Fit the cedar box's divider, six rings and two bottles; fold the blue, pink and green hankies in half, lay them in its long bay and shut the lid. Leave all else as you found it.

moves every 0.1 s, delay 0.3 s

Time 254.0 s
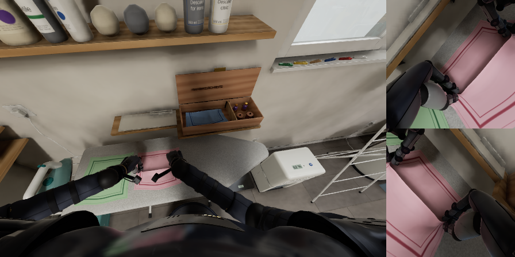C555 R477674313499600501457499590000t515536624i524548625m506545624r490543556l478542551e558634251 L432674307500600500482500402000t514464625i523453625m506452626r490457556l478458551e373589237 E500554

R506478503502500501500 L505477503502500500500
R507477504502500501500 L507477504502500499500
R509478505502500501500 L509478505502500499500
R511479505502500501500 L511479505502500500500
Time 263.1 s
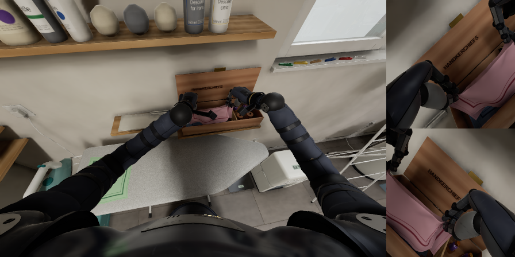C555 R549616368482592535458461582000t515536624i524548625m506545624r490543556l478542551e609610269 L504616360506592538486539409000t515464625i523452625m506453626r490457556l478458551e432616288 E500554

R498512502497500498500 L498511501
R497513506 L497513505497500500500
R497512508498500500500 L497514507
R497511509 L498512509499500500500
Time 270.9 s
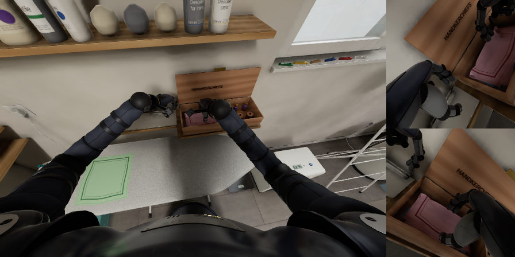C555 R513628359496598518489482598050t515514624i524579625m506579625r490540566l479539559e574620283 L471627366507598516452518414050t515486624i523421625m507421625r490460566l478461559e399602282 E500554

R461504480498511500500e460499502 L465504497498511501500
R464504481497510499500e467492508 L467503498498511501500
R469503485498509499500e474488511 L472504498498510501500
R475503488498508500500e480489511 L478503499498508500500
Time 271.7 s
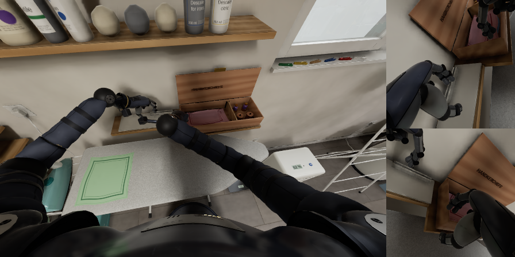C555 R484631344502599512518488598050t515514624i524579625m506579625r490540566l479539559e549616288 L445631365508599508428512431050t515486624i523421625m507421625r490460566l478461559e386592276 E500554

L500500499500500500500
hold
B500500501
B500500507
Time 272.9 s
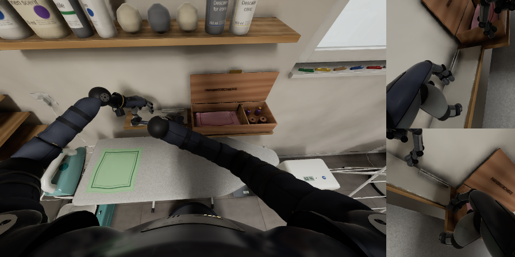C555 R480631342502599511521489597050t515514624i524579625m506579625r490540566l479539559e544614291 L441631364508599507426510434050t515486624i523421625m507421625r490460566l478461559e384591272 E500554

B500500576
B500500574
B500500570
B500500563
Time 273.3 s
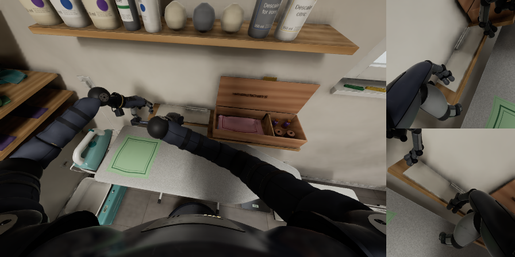C555 R480631342502599511521489597050t515514624i524579625m506579625r490540566l479539559e546614290 L441631364508599507426511434050t515486624i523421625m507421625r490460566l478461559e385591275 E500554

B500500554
L502500500 B500500544
B500500533
B500500521
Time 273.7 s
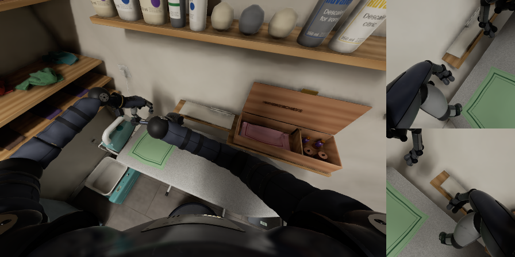C555 R480631342503599511521489597050t515514624i524579625m506579625r490540566l479539559e545614291 L441631364508599507426511434050t515486624i523421625m507421625r490460566l478461559e384591273 E500554

R502500501 L502500501
L503500501
hold
L501499500
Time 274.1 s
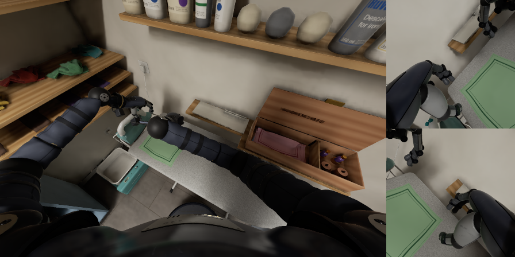C555 R480631342503599511521489597050t515514624i524579625m506579625r490540566l479539559e547614290 L441631364508599507426511434050t515486624i523421625m507421625r490460566l478461559e385592275 E500554

hold
hold
hold
R501500500
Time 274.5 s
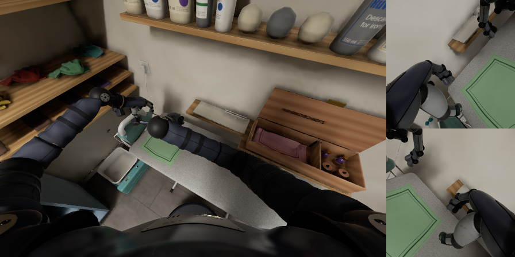C555 R480631342502599511521489597050t515514624i524579625m506579625r490540566l479539559e546614290 L441631364508599507426511434050t515486624i523421625m507421625r490460566l478461559e385592275 E500554

hold
hold
R500506500e504498503 L500506500
R500513500499500500500e508496506 L500513500499500501500
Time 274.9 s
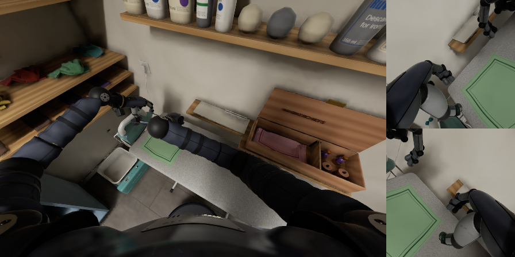C555 R480631342502599511521489597050t515514624i524579625m506579625r490540566l479539559e547614290 L441631364508599507426511434050t515486624i523421625m507421625r490460566l478461559e385592275 E500554

R501520501498500500500e509496507 L501521501498500502500
R501525501497500501500e509496506 L502525502498501502500
R502529501497501501500e510495506 L502530501498501502500
R501530500497501501500e509493508 L502532501499501502500
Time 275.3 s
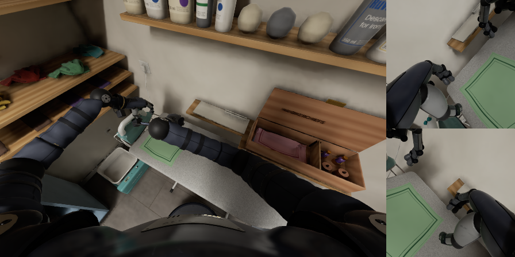C555 R480635342502599510521490597050t515514624i524579625m506579625r490540566l479539559e549613292 L441635365507600506426509434050t515486624i523421625m507421625r490460566l478461559e387593276 E500554

R501531500497501501500e507495506 L502531500499500502500
R501529501497500501500e504501500 L501529501498500503500
R501527500497500501500e501505495 L501528501
R501527500497500501500e500506494 L501526501499501502500
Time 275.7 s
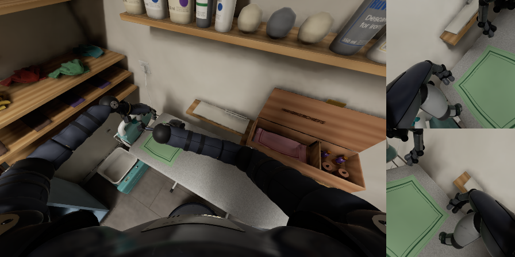C555 R480647342502600506522494597050t515514624i524579625m506579625r490540566l479539559e552611294 L442647365504600503425506434050t515486624i523421625m507421625r490460566l478461559e389596276 E500554

R500525500e500501499 L501524500
R500523500499500500500e500498503 L501523500499500501500
R501520500e499498502 L500522500
R500519500499500501500e499498501 L500520500
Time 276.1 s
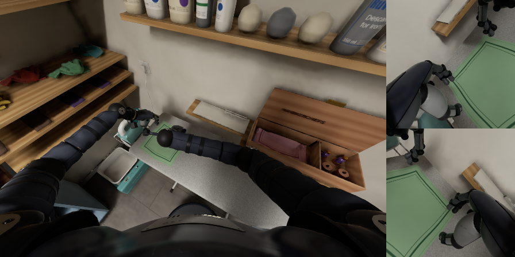C555 R481660342500600501523499597050t515514624i524579625m506579625r490540566l479539559e553612293 L442660365501600501424501435050t515486624i523421625m507421625r490460566l478461559e395601278 E500554

R500518500e499496503 L500518500
R500516500e498498502 L500516500
R500514500 L500515500
R500513499 L500514499
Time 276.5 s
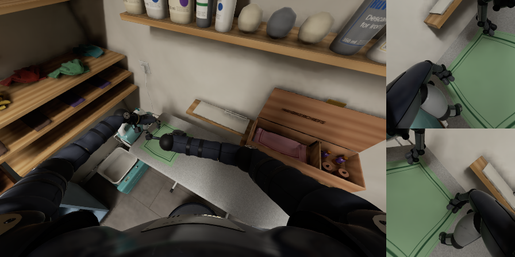C555 R481669342500600500523500597050t515514624i524579625m506579625r490540566l479539559e552611294 L442669365500600500424500435050t515486624i523421625m507421625r490460566l478461559e397604279 E500554

R501512499 L500511499
R501510500 L501509500
R500509500 L500508500
R500507500 L500507500
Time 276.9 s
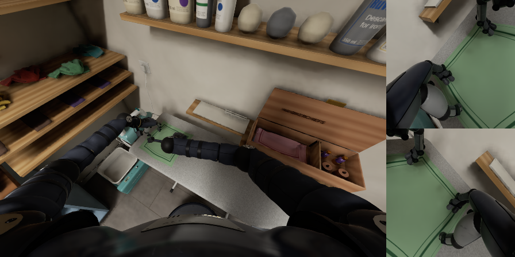C555 R481675342500600500523500597050t515514624i524579625m506579625r490540566l479539559e551611294 L442676365500600500424500435050t515486624i523421625m507421625r490460566l478461559e400606279 E500554

R500505500 L500505500
R500504500 L501504500
hold
hold
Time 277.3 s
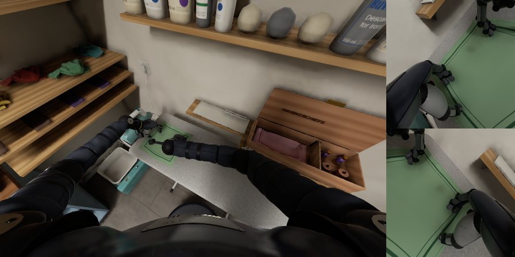C555 R481679342500600500523500597050t515514624i524579625m506579625r490540566l479539559e550613292 L442680365500600500424500435050t515486624i523421625m507421625r490460566l478461559e402608279 E500554

Lm500499500
hold
Rt500505500i500496500m500496500 Lt501495500i500504500m500504500
Ri500495500 Li500505500
Rt500505500i500495500m500495500 Lt501495500m500505500
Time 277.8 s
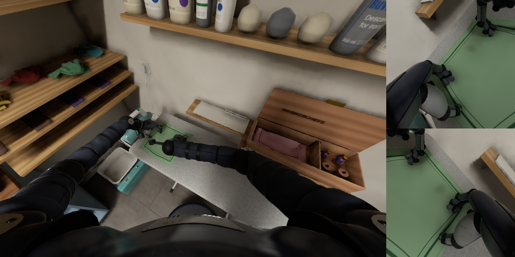C555 R481680342500600500523500597050t515514624i524579625m506580625r490540566l479539559e550613292 L442680366500600500424500435050t514486624i523421625m506421625r490460566l478461559e402608280 E500554

Rt500505500i500495500m500495500 L499502500t500496500i500505500m500505500
Ri500495500m500496500 Lt500496500m500505500
Rt500504500i500494500m500495500 Li500505500m500505500
Rt500504500i500494500m500496500 Lt500496500i500505500m500505500
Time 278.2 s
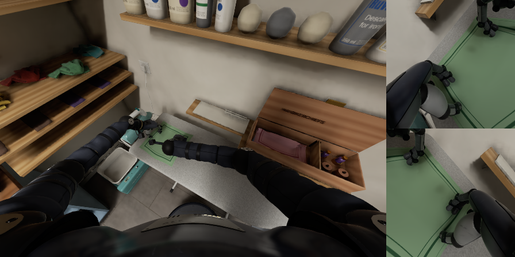C555 R480680342500600500522500597042t515518624i524576626m506574625r490540566l479539559e550613293 L442680366501600500424501435042t515482624i524425625m506426625r490460566l478461559e402608280 E500554

Rt500505500i499493500m500496500 Lt500496500i500505500m500505500
Rt500505500i499493499m500496500 Lt500496500i500506500m500505500
Rt500505500i499492499m500496500 Lt500496500i500506500m500505500
Rt500505500i500492499m500496500 Lt500496500i500507499m500505500
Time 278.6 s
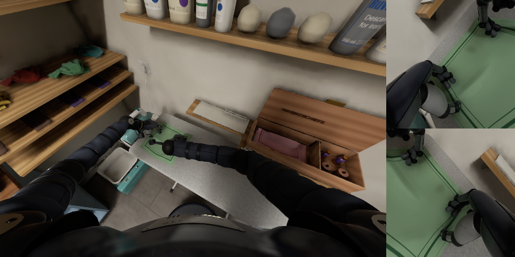C555 R480680342499600500523500597033t515522625i524572626m506569625r490540566l479539559e550613292 L442680366501600500424501435034t515479624i524428626m506433625r490460566l478461559e402608280 E500554

Rt500505500i500495500m500496500 L498502499499500501500t500496500i499508499m500505500
Rt500506500i500496500m500496500 Lt500496500m500505500
Rt500506499i500496500m500496500 Lt500496500i500505500m500505500
Rt501507499i500495500m500495500 Lt500495500i500505500m500505500
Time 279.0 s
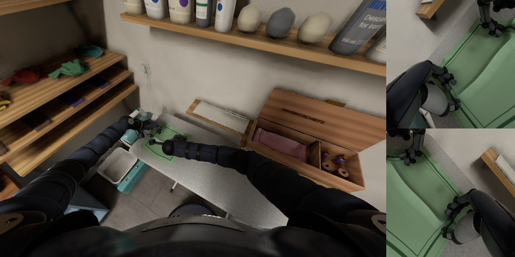C555 R480680342499600500522500597023t515526625i524563625m506564625r490540566l479539559e550613293 L442680366501600500424501435025t515475624i524433626m506439625r490460566l478461559e402608280 E500554

Rt501507499i500495500m500495500 Lt500494500i500505500m500505500
Ri500495500m500495500 Lt500495500i500506500m500506500
Rt500505500i500495500m500495500 Lt500495500i500507500m500506500
Rt500504500i500495500m500495500 Lt500495500i500507500m500506500
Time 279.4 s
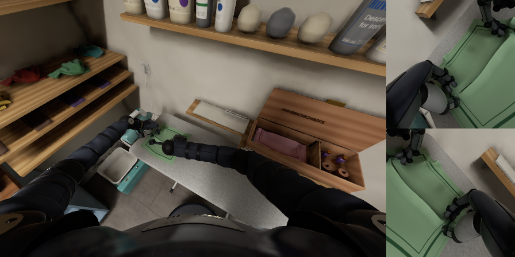C555 R480680342499600500522500597012t515531624i524557625m506558625r490540566l479539559e550613293 L442680366500600500424500435013t515470624i524439626m506445626r490460566l478461559e402608280 E500554

R500502499t500504500i500494500m500495500 Lt500495500i499508499m500505500
Rt500505500i499493499m500495500 Lt500494500i499509499
Rt500505500m500494500 Lt500493499i499508498
Rt500506500m500499500 Lt500492499
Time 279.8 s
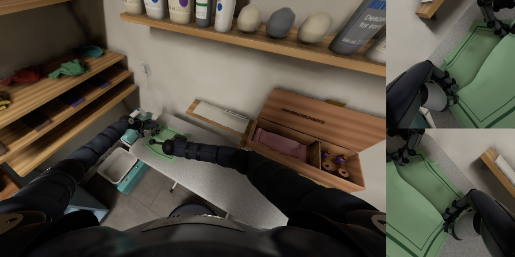C555 R480680343500600500523500597001t515536624i524553626m506552626r490540566l479539559e550613293 L442680366500600500424500435002t515465625i524445626m507451626r490460566l478461559e402608280 E500554

Rt500507498i499496499m500496498r500500499 Lt500493498m499504498
Rt501512496i498493497m499493496r500500497l500501498 Lt500488497i499503499m499506497r500500498l501500498
Rm499493497 Lt500488496r500500497
Rr500500497l501500497 Lr500500497l501500497
